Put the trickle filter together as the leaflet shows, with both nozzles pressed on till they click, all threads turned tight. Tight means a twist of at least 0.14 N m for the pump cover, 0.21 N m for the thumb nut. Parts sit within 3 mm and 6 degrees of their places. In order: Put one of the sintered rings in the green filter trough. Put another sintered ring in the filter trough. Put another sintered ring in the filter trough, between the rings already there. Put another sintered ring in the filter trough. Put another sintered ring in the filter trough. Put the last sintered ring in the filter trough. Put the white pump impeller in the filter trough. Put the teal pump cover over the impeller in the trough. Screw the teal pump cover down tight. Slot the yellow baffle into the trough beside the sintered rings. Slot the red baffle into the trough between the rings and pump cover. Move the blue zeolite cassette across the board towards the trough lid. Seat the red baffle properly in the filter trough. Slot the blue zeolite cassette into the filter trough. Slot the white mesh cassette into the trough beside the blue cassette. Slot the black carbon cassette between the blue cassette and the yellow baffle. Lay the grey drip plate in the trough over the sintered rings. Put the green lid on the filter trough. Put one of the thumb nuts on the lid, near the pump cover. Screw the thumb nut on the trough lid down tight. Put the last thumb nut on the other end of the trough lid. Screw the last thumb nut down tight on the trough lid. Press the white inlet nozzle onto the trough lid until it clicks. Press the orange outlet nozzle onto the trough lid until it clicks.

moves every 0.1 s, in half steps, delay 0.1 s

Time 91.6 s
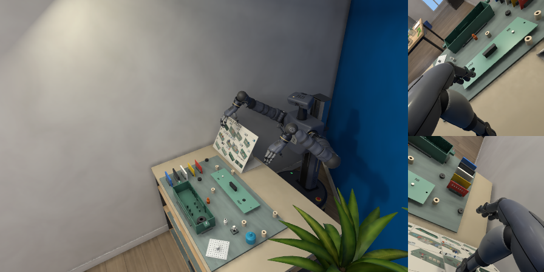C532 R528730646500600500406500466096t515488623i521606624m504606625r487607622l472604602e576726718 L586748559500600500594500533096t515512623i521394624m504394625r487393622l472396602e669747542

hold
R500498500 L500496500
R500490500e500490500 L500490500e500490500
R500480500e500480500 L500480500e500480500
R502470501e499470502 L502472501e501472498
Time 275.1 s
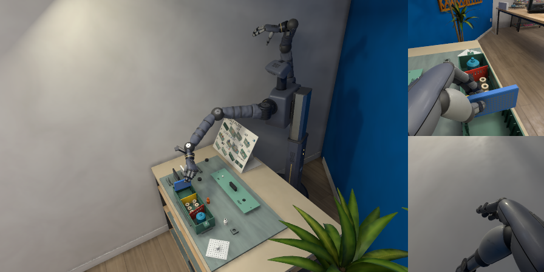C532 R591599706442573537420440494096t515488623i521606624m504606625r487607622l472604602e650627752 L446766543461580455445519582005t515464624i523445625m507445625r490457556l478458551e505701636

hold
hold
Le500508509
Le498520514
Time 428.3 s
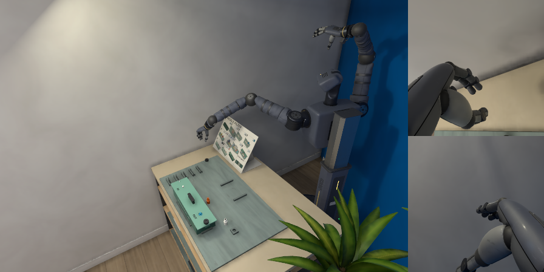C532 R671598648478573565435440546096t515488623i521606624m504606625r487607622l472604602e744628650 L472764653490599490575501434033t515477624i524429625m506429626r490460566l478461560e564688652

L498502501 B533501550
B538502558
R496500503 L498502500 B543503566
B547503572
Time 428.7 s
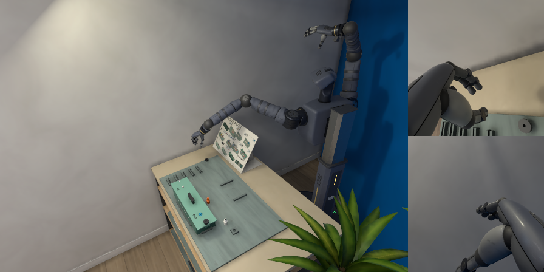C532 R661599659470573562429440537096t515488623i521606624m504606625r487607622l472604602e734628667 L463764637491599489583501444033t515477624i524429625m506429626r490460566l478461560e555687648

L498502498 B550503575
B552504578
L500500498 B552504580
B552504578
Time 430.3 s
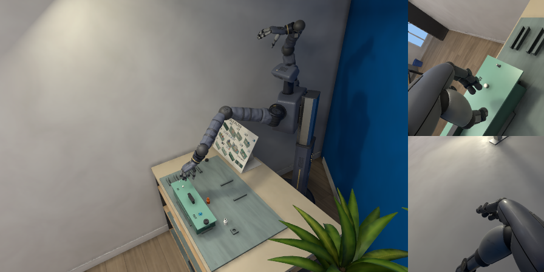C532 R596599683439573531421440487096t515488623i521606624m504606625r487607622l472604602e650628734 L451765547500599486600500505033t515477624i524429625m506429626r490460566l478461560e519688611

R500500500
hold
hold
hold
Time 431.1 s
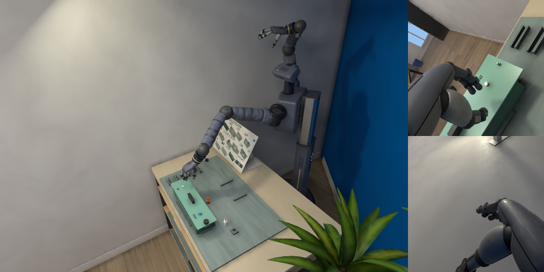C532 R597599682439573531421440487096t515488623i521606624m504606625r487607622l472604602e650628734 L453764547500599486600500504033t515477624i524429625m506429626r490460566l478461560e519687612

L527518595504524497500t500505500e509472551
L529528603504526497500e509474549
L531534604505528498500
L532536603506528497500
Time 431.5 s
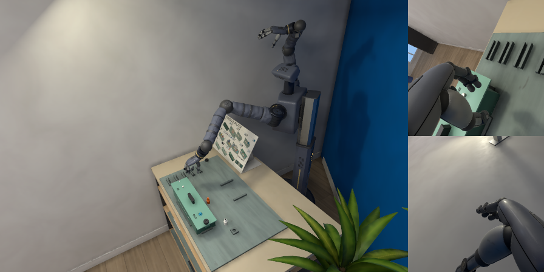C532 R596599683439573531421440487096t515488623i521606624m504606625r487607622l472604602e650628734 L458767566499599488599500488044t515482624i524424625m507423626r490460566l478461560e521681622

L530536602506528497500
L530536603506528497500e510496544
L531536604505528498500e511496543
L531534604505528498500e511500545
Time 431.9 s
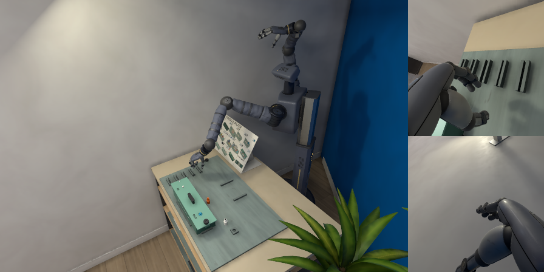C532 R596599683439573531421440487096t515488623i521606624m504606625r487607622l472604602e650628734 L465776591498600493594499465044t515482624i524424625m507423626r490460566l478461560e523680635

L531536604505528498500e511504545
L530536603506528497500e511508545
L530534603505528496500e511512545
L530534599504526497500e512512544
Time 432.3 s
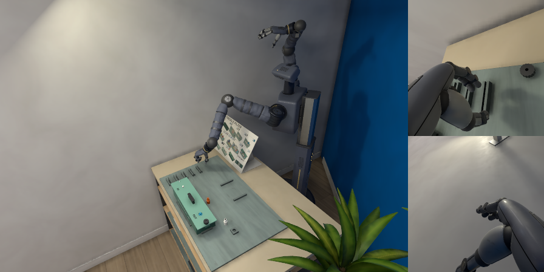C532 R597599683439573531421440487096t515488623i521606624m504606625r487607622l472604602e650628734 L471783611498600496586499449044t515482624i524424625m507423626r490460566l478461560e525681642

L526532592505524498500e513512539
L522524572505518498500e510512531
L516516550503514499500e507508520
L509508525
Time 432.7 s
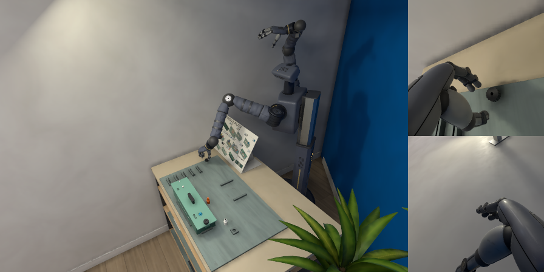C532 R596599683439573531421440487096t515488623i521606624m504606625r487607622l472604602e650628734 L477790631500600500575500434044t515482624i524424625m507423626r490460566l478461560e528684652

hold
L500500500
hold
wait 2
L497514501
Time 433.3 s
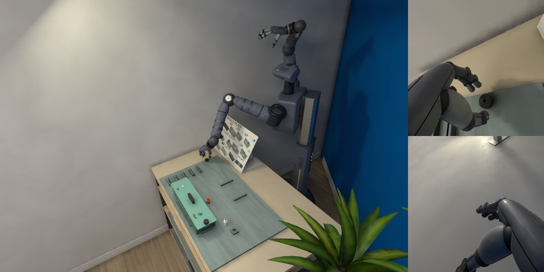C532 R596599683439573531421440487096t515488623i521606624m504606625r487607622l472604602e650628734 L478790633500600500574500432044t515482624i524424625m507423626r490460566l478461560e528684652

L497530501t500494500i500505500m500505500
L500536500501502498500m500506500
L500530500t500494500i500505500m500506500
L500516500500502500500t500496500i500505500m500506500
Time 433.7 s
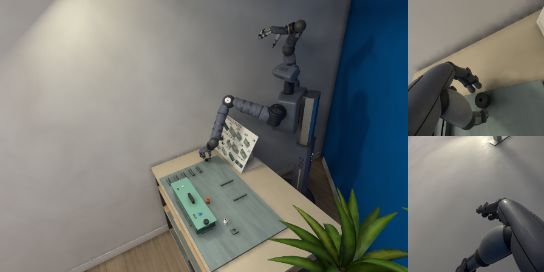C532 R597599683439573531421440487096t515488623i521606624m504606625r487607622l472604602e650628734 L477795633500600500573500432036t515478624i524427625m506427626r490460566l478461560e527688652

L502504501499504502500t500496500i500505500m500506500
Lt500496500i500505500m500506500
Lt500496500i500505500m500506500
Lt500501500i500506500m500501499
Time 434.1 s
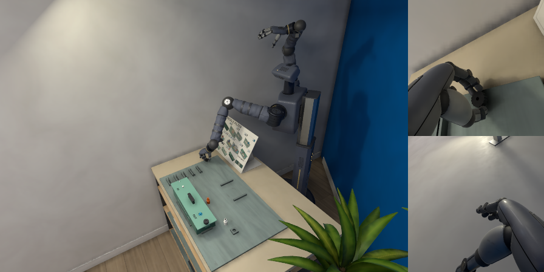C532 R597599683439573531421440487096t515488623i521606624m504606625r487607622l472604602e650628734 L478798634500600500572500430026t515474625i524433626m507434626r490460566l478461560e526690652

Lt500498500i500501500m500503499
L499498497t501489498i499503499m500506498r500500499l501500499
L493482487500494500500t502481495i499506498m499509497r500500497l501500497
L483464472500488500500
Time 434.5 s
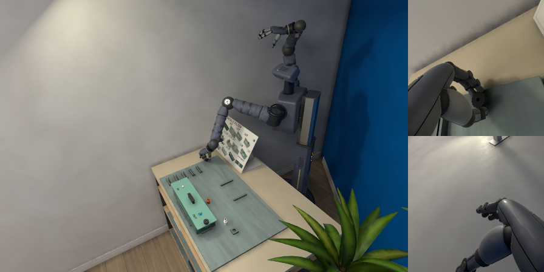C532 R596599683439573531421440487096t515488623i521606624m504606625r487607622l472604602e650628734 L477797633500600500572500430024t515475625i524436626m507435626r490460566l479461559e526690652

L467458448500476500500t501482495i499508497m499510496r500500497l501500497e494470469
L455460425500466500500i498509497r500500497l501500498e488476456
L447464411500458500500m500511496l500500498e487482454
L444468407500456500500t501482495r500500497l500500498
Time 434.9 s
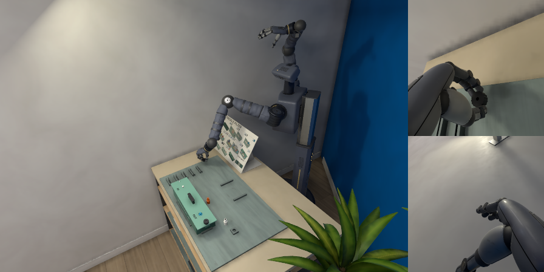C532 R597599683439573531421440487096t515488623i521606624m504606625r487607622l472604602e650628734 L471790623500600500582500443022t515473624i524436625m506436626r490460562l479461556e525685646

L442470406500456500500l500500498e488506468
L441468408500454500500t502481494r500499497l500499498e488520477
L443468409500454500500t502480494i499510498m500511496l500499498
L444470407499454502500t502478493i499511497m500512495
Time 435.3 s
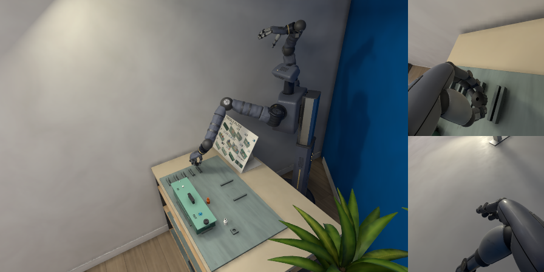C532 R596599683439573531421440487096t515488623i521606624m504606625r487607622l472604602e650628734 L457782601501600500597500477022t515473624i524436625m506436626r491459558l479460553e522687637

L444470407499454502500m500513495r499499498l500499499
L444470407500454500500t502477493e487516454
L443468409500454500500r499499499l500499499e487524454
L443468409499456502500e487536454
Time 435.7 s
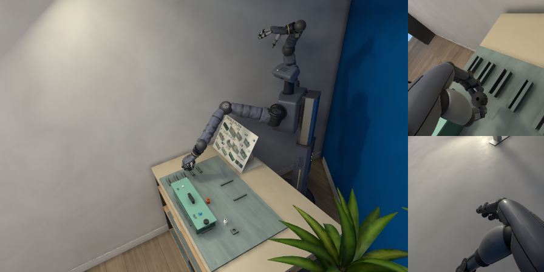C532 R596599682439573531421440487096t515488623i521606624m504606625r487607622l472604602e650628734 L445775581501600501599499511022t515473624i525436626m507436626r490458556l478459551e519691627

L446472413499458502500e488548452
L450474417500460500500e491556447
L461480435500468500500e492550448
L471486457499478502500e497530457
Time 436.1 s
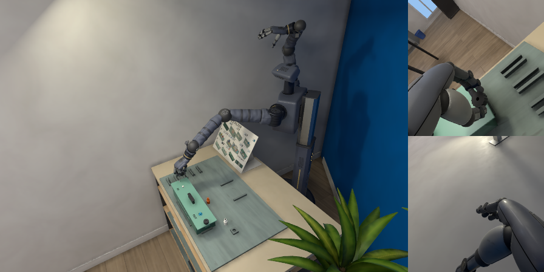C532 R596599683439573531421440487096t515488623i521606624m504606625r487607622l472604602e650628734 L435770564501600500593499536022t515473624i525436626m507436626r490458556l478459551e517699619

L484492480e499518477
L496494495499496502500e498506495
L502498501
hold
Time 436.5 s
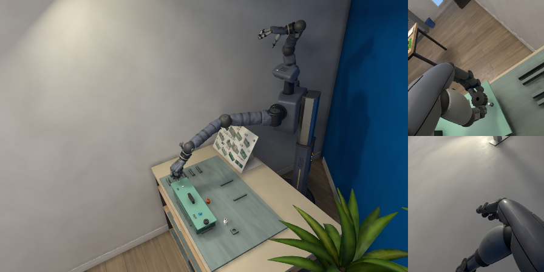C532 R596599682439573531421440487096t515488623i521606624m504606625r487607622l472604602e650628734 L431768558500600500589500546022t515473624i525436626m507436626r490458556l478459551e516703613

L500502500
L501506503496500500500
L503512504493500501500t504477493r500499500
L503516504493500501500
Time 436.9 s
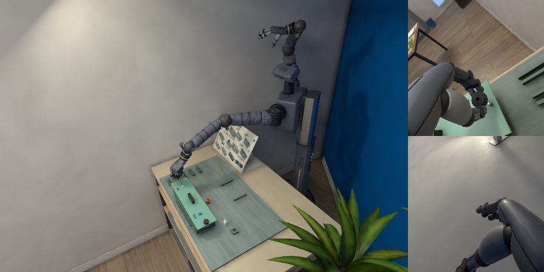C532 R596599682439573531421440487096t515488623i521606624m504606625r487607622l472604602e650628734 L431769558500600499589500546022t515473624i525436626m507436626r490458556l478459551e516704614

L501516503
L500520500
L501522498
L501524498
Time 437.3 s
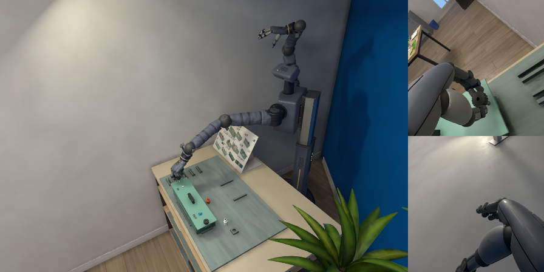C532 R596599683439573531421440487096t515488623i521606624m504606625r487607622l472604602e650628734 L432772559500600495589502546022t516473625i525436626m507436626r490457556l478459551e516706616

L499520502
L501512503
hold
hold
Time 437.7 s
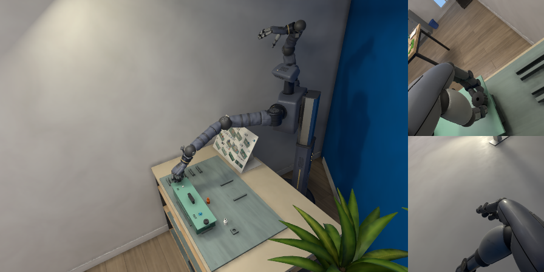C532 R597599682439573531421440487096t515488623i521606624m504606625r487607622l472604602e650628734 L432777558500600496589502546022t516473625i525436625m507436626r490457556l478459551e516709615

hold
L500502500500526500500
L500502500500552500500
L502502501502564501500e504478438
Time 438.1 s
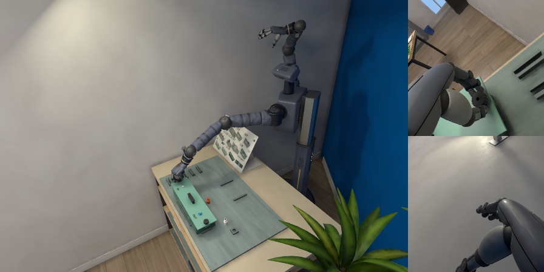C532 R596599683439573531421440487096t515488623i521606624m504606625r487607622l472604602e650628734 L432777558499600496594502534022t516473625i525436625m507436626r490457556l478459551e516708614

L502502501502564501500t501483495i498508497m499509496
L500502500500564500500t500494499i499503499m500503499
L500502500501556498500t500501500i500499500m500499500
L500504500504520497500t500502500i500498500m501498500
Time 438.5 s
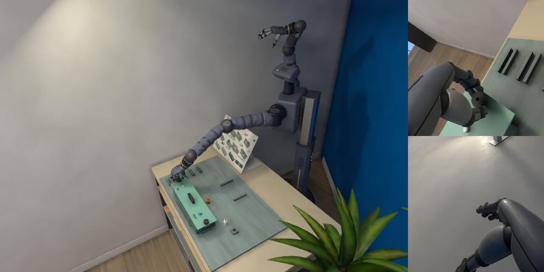C532 R597599682439573531421440486096t515488623i521606624m504606625r487607622l472604602e650628734 L432777559498600497599502489023t516474625i524436625m506435626r490457556l478459551e518707600

L500506500506476497500t500503500i500497500m500497500
L500506500511438497500t500503500i500496500m500496500e488478551
L501500498514416499500t500503500
L501496498514410503500t500500499m500497500r500501504l501502502
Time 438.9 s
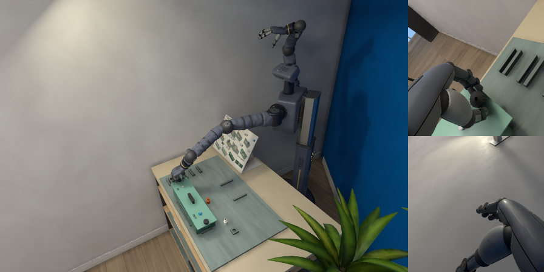C532 R596599682439573531421440487096t515488623i521606624m504606625r487607622l472604602e650628734 L432778559500600503599500512031t516477625i524432625m507431626r490457556l478459551e518708600

L504498497513410505500t500499500m500499499l501502505
L504500497511414509500i499500500m500500499r500503504l501502505
L501500498509418509500t499499500r500501505
L503500499509418509500r500501505l500500502
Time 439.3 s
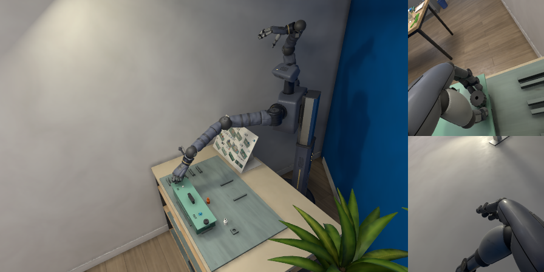C532 R596599682439573531421440487096t515488623i521606624m504606625r487607622l472604602e650628734 L432777558489599510567500574031t516477625i524430626m507430625r490460562l479461556e517711617

L503500502508418511500r500500504l500500502
L503500502505422512500t500496500i500505500m500504500l500500503
L503500502503434511500t500495500m500505500r500500501
L502500501502452508500t500495500i500506500m500505500
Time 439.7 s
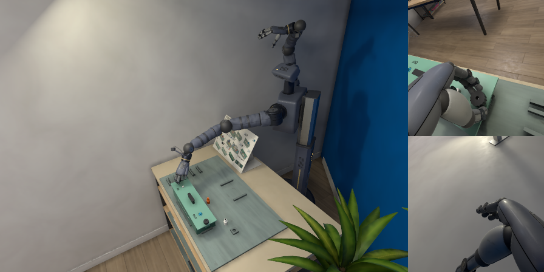C532 R596599683439573531421440487096t515488623i521606624m504606625r487607622l472604602e650628734 L432777558478597505523500597027t515475624i524433626m507432625r490460566l479461559e517719621

L500500500500490500500t500499500i500502500m500501500
L498500499499528493500t502491498i499504499m499504498r500500499l500500499
L497500498498558487500t503483495i499508497m499508496r500500497l501500497
L497500498494578483500t502478493i499510496m499510496
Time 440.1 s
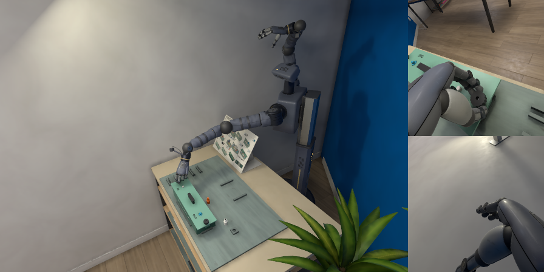C532 R597599683439573531421440487096t515488623i521606624m504606625r487607622l472604602e650628734 L432778558482598507531499595023t516473624i524435626m506434625r490460565l479461558e518720620

L496498500489586483500r500500497l501499497e494460485
L496498500486588483500t501479493i498511497m500510497r500500497l501499497
L497498501483588486500
L498500503481588489500r500500497l500500498e498466462
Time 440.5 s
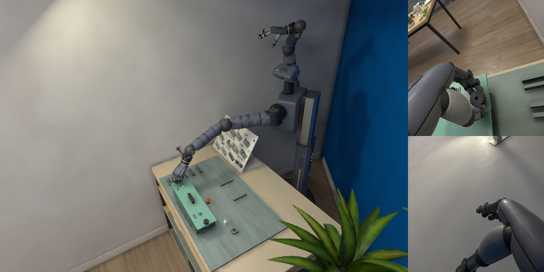C532 R596599683439573531421440487096t515488623i521606624m504606625r487607622l472604602e650628734 L432778559498600504581500558022t516472624i524436625m506435625r490460561l479460554e517712615

L498500503480590491500
L500500504476594494500r500499497l500500498
L503500504474598497500
L503502502476598503500e510494446
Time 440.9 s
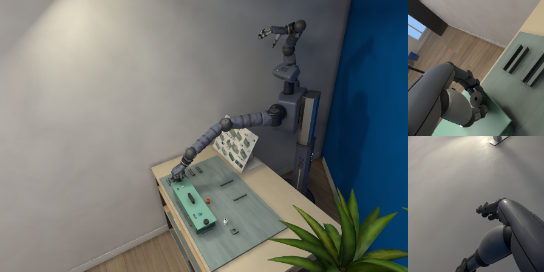C532 R597599682439573531421440487096t515488623i521606624m504606625r487607622l472604602e650628734 L432778559500599490600500503022t516472624i523436625m506435626r490459558l479460553e517708608

L503502502478588506500t500488497i499506499m500506498
L503500502483566506500t500499500i500501500m500501500r500500501l500500501
L503500499492534502500t500501500i500499500m500498500
L500502500501496498500t499502500i500498500m500497500
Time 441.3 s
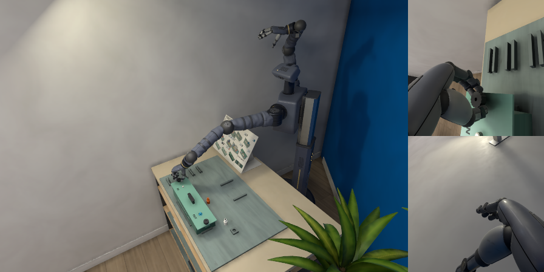C532 R597599682439573531421440487096t515488623i521606624m504606625r487607622l472604602e650628734 L432777559487597479586500449025t517475625i524435625m506434626r490459558l479460553e519709598

L498502499509458496500t499502500i500497500m500497500
L497500498517428494500m500498500e493492542
L497498498522412494500m500498500
L497498496522408498500r500501503l500501502
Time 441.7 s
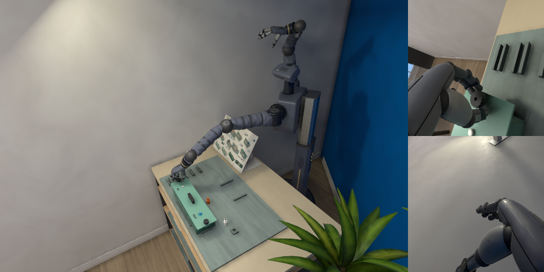C532 R596599683439573531421440487096t515488623i521606624m504606625r487607622l472604602e650628734 L432778559497599486599500484030t516476625i524432625m506431626r490459559l479460553e518708603

L500498496521408503500t499500500r500502503l501502503e497506551
L502500497521410507500i500499500r500500505l500500505
L501500498520410509500m500501499
L503500499518412512500t500499500r500499503l500499503
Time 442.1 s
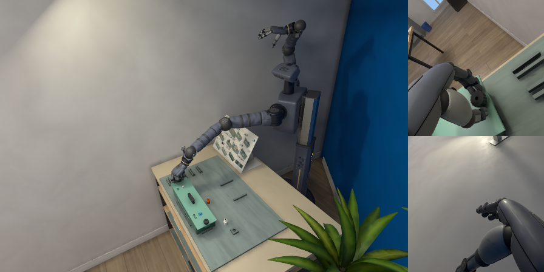C532 R597599682439573531421440487096t515488623i521606624m504606625r487607622l472604602e650628734 L432778558498600503583500555031t515476625i524431625m506430626r490460564l478461558e517711615

L503500499515412515500r500500502
L504500500513412518500
L503500502510412519500t500497500i500502500m500501500e505534516
L503500502506424517500t500494500i500505500m500505500
